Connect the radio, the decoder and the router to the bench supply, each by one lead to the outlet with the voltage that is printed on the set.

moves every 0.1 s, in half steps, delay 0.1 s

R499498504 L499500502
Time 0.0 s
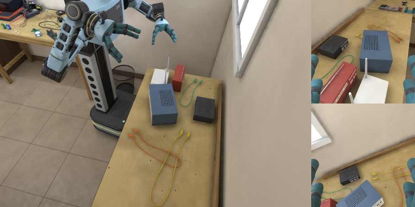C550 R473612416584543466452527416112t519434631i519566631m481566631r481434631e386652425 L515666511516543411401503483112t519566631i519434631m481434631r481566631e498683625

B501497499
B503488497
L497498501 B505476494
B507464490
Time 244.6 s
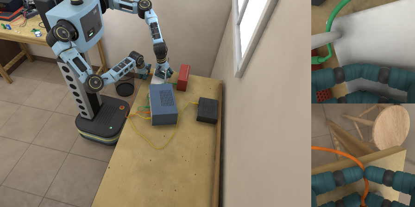C550 R488734512527590535530458586000t519493609i519508609m481509609r481491609e420686438 L519727495519598491411521540000t519503607i519493607m481495606r481504606e485647567

R517500496 Lt500494497i500512493m500509494r500492495
R517500496 L492522503t500495497
R515500495t500505496 L492522503m500508495r500493496
R512498496 Li500512494
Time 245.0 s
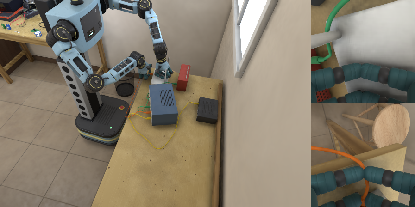C550 R489734512526590535529458586000t519494608i519508608m481509609r481491609e421686438 L519727495519598491411521540000t519503607i519493607m481494607r481504606e485646567

R512498496 Li500511494
Lr500494496
Lt500495498
Lm500508496
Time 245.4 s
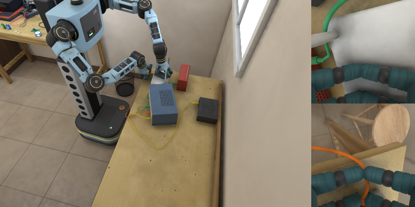C550 R490734512527590535529458586000t519494608i519507608m481509609r481491609e421686439 L518727495519598491411521541000t519503607i519493607m481494607r481504606e485646567

Lr500494497
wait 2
R503500497
R499500497
R496500499
R494498500
R494498500
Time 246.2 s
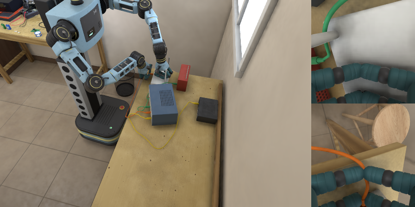C550 R489734512527590535529458586000t519494608i519507608m481509609r481491609e421686438 L518727495519598491411521541000t519503607i519493607m481494607r481504606e485646568

hold
R496500500
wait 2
R497500501t500504497i500493495m500492494r500508494 Lt500493495i500515490m500512492r500490493
R500500500t500498499i500499498m500498497r500501497 Lt500490492i500519485m500516487r500486488
Rt500491500i500507500m500506499r500494499
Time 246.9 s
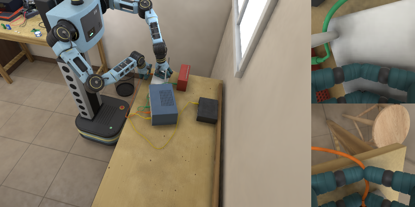C550 R489734512526590535530458586000t519493608i519508608m481509609r481491609e421686438 L518727495519598491411521541000t519503606i519493607m481494606r481504606e485646568

Rt500489501i500510501m500509500r500492500 Lr500486488
Rt500490501i500511501m500509501r500492501
Rt500495501i500506501m500505501
Rt500499500i500502500r500498500
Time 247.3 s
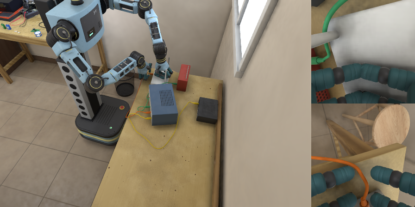C550 R489734511526590535530458586020t519482609i519518609m481518609r481483609e421686438 L518727495519598491411521541000t519502606i519493607m481494606r481504605e485646568

hold
hold
R500500500 L495520502
R498494499 L495512502
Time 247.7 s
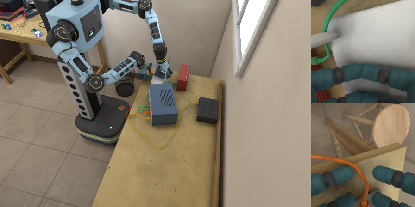C550 R489734512526590535530458586020t519482609i519518609m481518609r481482609e421686438 L518727495519598491411521541000t519502606i519493607m481494606r481504605e485646568

R494484498 L494504504
R493468495 L495488502
R490452492 L495472502
R489438489e506478479 L497456503
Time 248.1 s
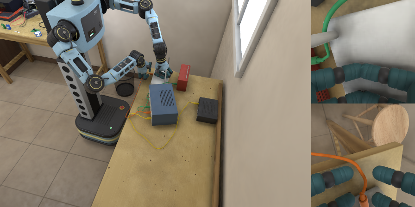C550 R488729510527590535530457585020t519482609i519518609m481518609r481482609e420685437 L518725495518598491411520541000t519503607i519494609m481495607r481504606e486646568

R487432488 L497448503i500519483m500515486
R490446492 L497462501r500485487
L497478501
hold
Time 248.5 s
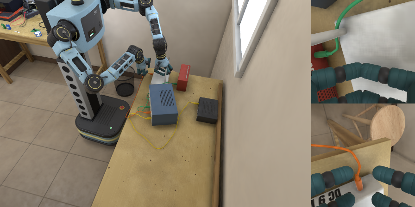C550 R487721509527590535530457586020t519482609i519518609m481518609r481482609e421682434 L518719495519598491411521541000t519503607i519494609m481495607r481504607e486642570

L499498502
hold
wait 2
R488478493t500495500i500505500m500505500r500494500 L497478501i500518483
R477456482499500497500e497494492 L497456501t500496495i500511489m500508492r500492492e501474503
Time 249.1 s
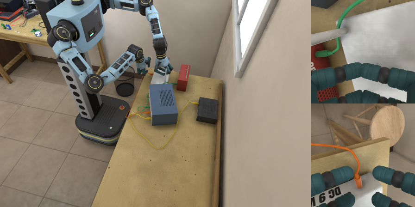C550 R487721509526590535530458586020t519482609i519518609m481518609r481482609e421682433 L518719495518598491411520541000t519503607i519494609m481495607r481504607e486642570

R464426466488496491500e491472462 L497424501t500510500i500496497m500494499r500507500e501458507
R454412454479492483500r500498500 L497402501t500515501i500485500m500484502r500517502e501452509
R453414445464486472500 L499388502t500517503i500483502m500483503r500517503e499446508
R458428444454484469500 L498382506t500512502i500487502r500513502
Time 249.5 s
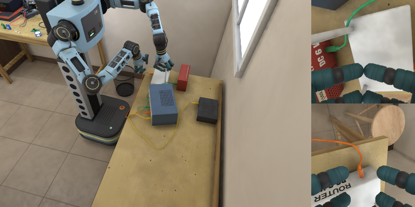C550 R482709503531590530525462589029t519477609i519523609m481523609r481477609e420677427 L518707495519598491411521541011t519514608i519487608m481486608r481514608e486634572

R467448452455484471500 L491390527496500494500m500494501
R478464463464488477500 L484400556492500488500
R487480480476492486500 L475418589489500480500
L468432612484500474500
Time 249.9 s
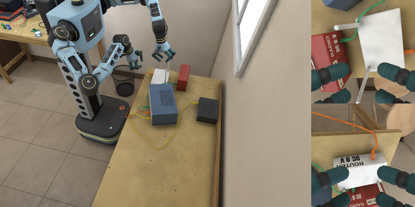C550 R477701495544589512512481597030t519477609i519523609m481523609r481477609e420672423 L516688502524596487412527540030t519523609i519477609m481477609r481523609e486626583

L464446621483500472500
L464454617484500474500e460484643
L468464595487500480500
L475474572491500486500
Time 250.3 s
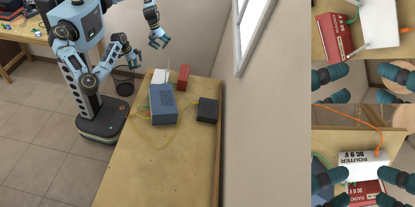C550 R477700495545589510512483598030t519477609i519523609m481523609r481477609e420672423 L511680520538590478418544537030t519523609i519477609m481477609r481523609e480622607

L485486543495500491500
R499500497
hold
hold
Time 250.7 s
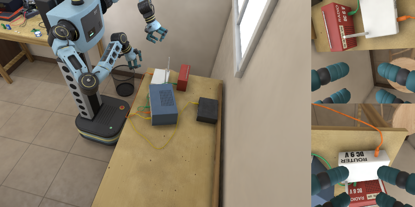C550 R477700495545589510512483598030t519477609i519523609m481523609r481477609e420672423 L510678525542588476420548535030t519523609i519477609m481477609r481523609e477623614

L496498499
hold
hold
hold
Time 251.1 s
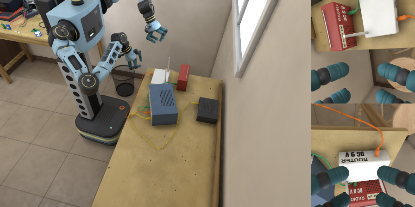C550 R477700494545589510512483598030t519477609i519523609m481523609r481477609e420672423 L509678525542588476420548536030t519523609i519477609m481477609r481523609e477623614

R496500500
hold
hold
hold
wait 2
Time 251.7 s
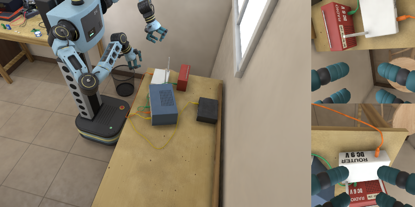C550 R477700495545589510512483598030t519477609i519523609m481523609r481477609e420672423 L509678525542588476420548536030t519523609i519477609m481477609r481523609e477623614

hold
hold
hold
L498498499
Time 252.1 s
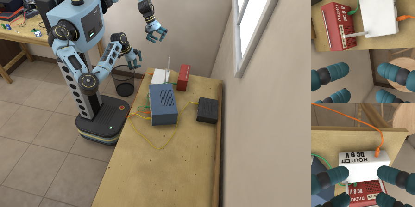C550 R477700494545589510512483598030t519477609i519523609m481523609r481477609e420672423 L509678525542588476420548536030t519523609i519477609m481477609r481523609e477623614

hold
hold
hold
hold
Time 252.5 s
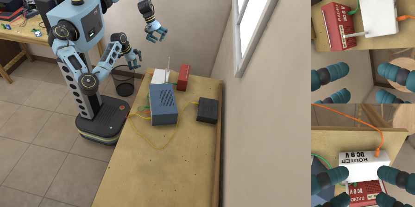C550 R477700494545589510512483598030t519477609i519523609m481523609r481477609e420672423 L509678525542588476420548536030t519523609i519477609m481477609r481523609e477623614

done
